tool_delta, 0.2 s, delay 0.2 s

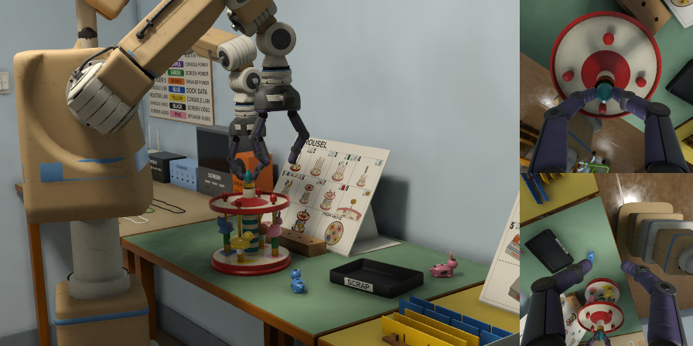R 30 245 1453, 0 100 0, -97 0 -22, 37, tips 0 -27 145, 0 27 146. L -39 343 1805, 0 100 0, 97 0 -25, 15, tips 0 13 145, 0 -18 146. Base. Camera 1356, -1 18 98, 100 3 0

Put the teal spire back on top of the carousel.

R500500500500500500501t500500500i500501500 L500500500500500500519t500513500i500490500 B500500500
